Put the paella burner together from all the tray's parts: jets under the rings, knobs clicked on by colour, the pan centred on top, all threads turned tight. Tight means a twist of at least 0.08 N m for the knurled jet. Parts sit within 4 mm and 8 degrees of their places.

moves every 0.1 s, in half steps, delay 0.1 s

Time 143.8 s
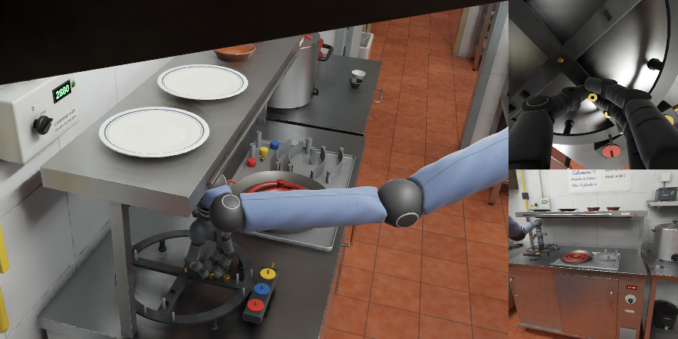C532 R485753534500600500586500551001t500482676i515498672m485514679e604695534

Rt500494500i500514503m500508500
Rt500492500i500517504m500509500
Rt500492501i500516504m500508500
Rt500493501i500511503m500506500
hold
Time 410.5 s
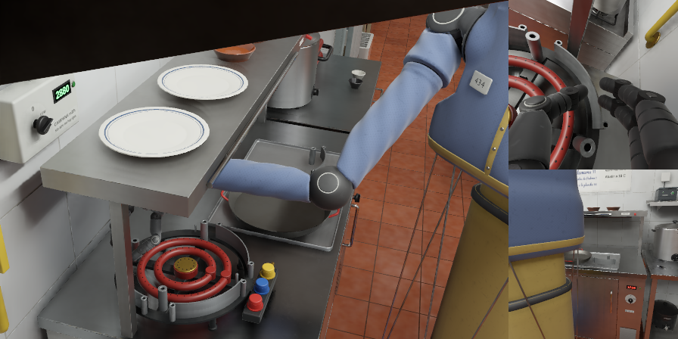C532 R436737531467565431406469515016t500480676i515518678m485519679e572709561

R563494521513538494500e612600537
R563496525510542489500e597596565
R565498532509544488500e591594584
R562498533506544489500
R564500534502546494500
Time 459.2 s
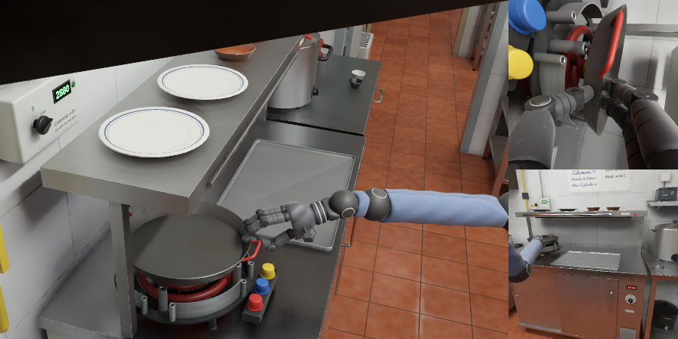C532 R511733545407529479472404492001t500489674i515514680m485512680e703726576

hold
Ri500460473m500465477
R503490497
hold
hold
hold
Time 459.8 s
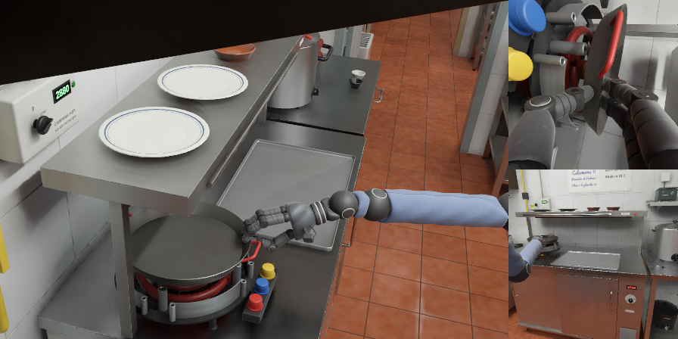C532 R511733545407529479472404492001t500489674i515514680m485512679e703726576

R502488494500500506500
R501488492501500503500i500459472
R500492494501500504500
R503500497
R504502499
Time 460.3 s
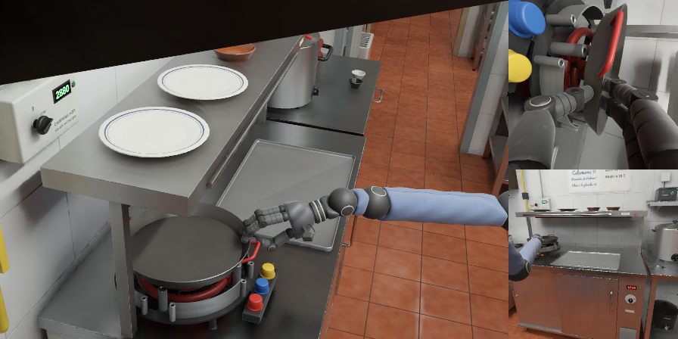C532 R511733544408533479468406491001t500489674i515513680m485512679e701725575

R504500499
R505496498499500508500
R505496498500500506500
R503494499501500503500
R503496499501500498500
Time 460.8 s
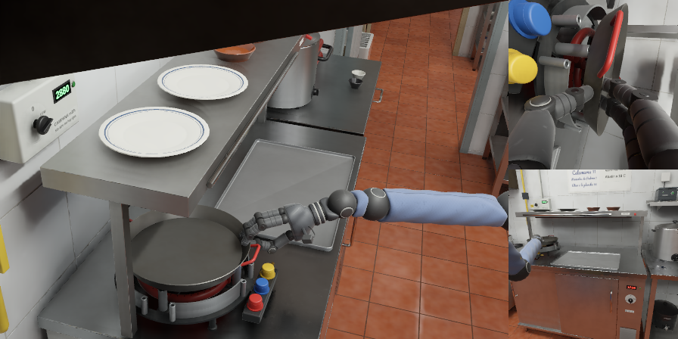C532 R511735544408535480466406490001t500489674i515513680m485511679e701724575

R503494499500500500500
R504494499
hold
hold
R503496499499500496500t500519492i500470483m500473484
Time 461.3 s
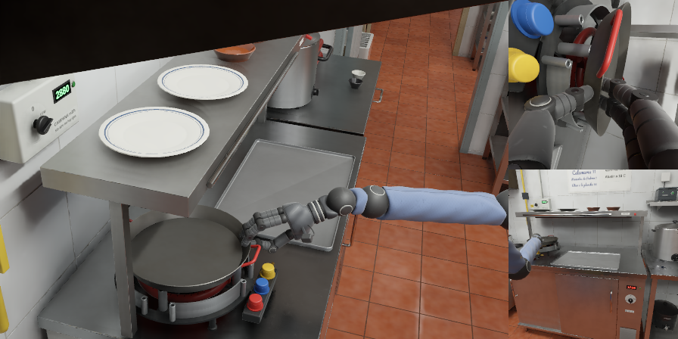C532 R511735544410538480463408489000t500489674i515512680m485511679e700724575

R503494499t500507498i500488495m500490496
Rt500499500i500501500m500501500
Rt500498500i500502500m500502500
Rt500496500i500503499m500503499
Rt500496500i500503499m500503499
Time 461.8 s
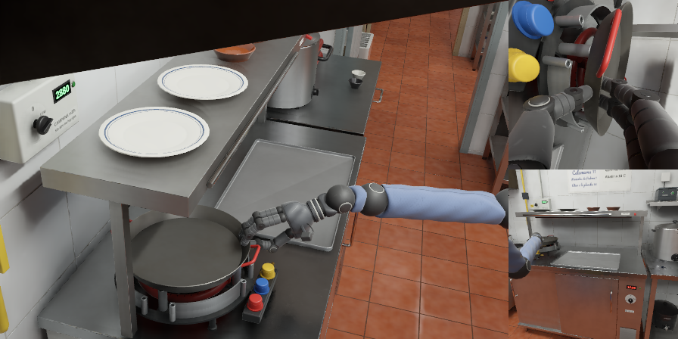C532 R511735544411540480461408490006t500487675i515516680m485514680e699723575

R507490498t500489501i500509498m500510499
R513484500t500487502m500509499
R516478502t500493501i500505499m500505499
R523476502t500499501i500501500
R537470505i500498500m500499500
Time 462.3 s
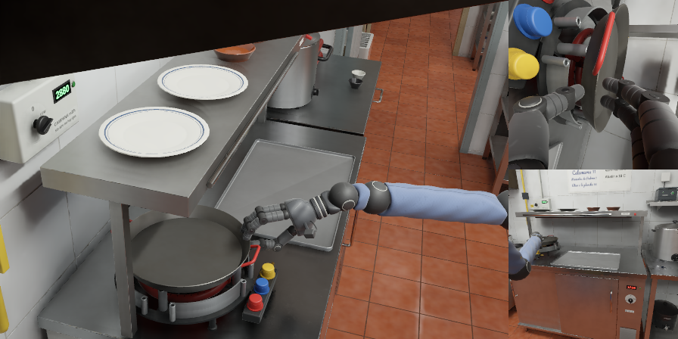C532 R514731544410540480462408490025t500475676i515523678m485523678e701725576

R550468510
R562464512
R567466514
R570466513
R568466512
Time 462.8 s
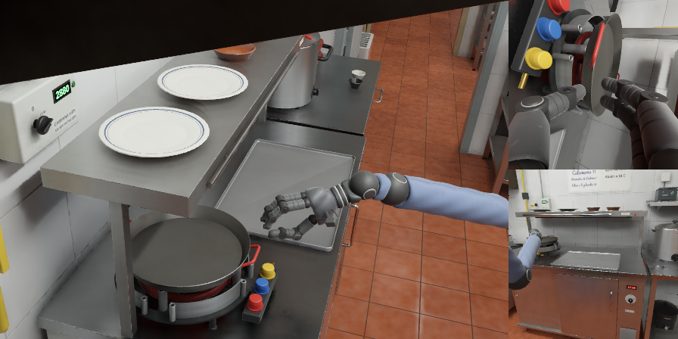C532 R529723548410540480462408490023t500477677i515521678m485522678e713732579

R554474509
R538482507
R520488503
hold
hold
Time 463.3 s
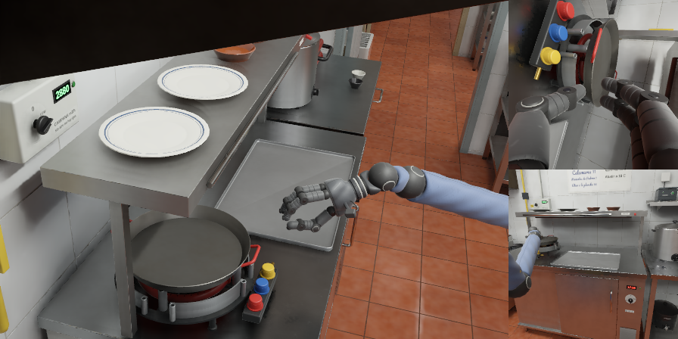C532 R538719550410540480462408490022t500477677i515521678m485522678e719736581

hold
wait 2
R504498499
R504498499
hold
hold
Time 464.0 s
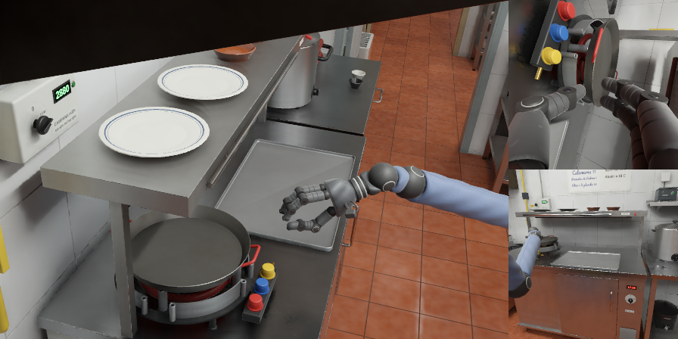C532 R538720550410540480462408490022t500477677i515521678m485522678e719736581

hold
hold
hold
hold
hold
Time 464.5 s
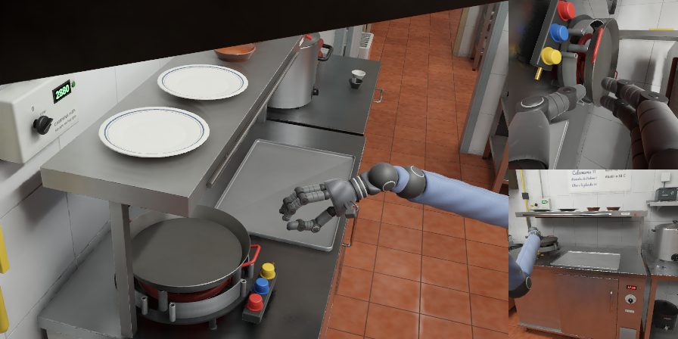C532 R538720550410540480462408490022t500477677i515521678m485522678e719736581

hold
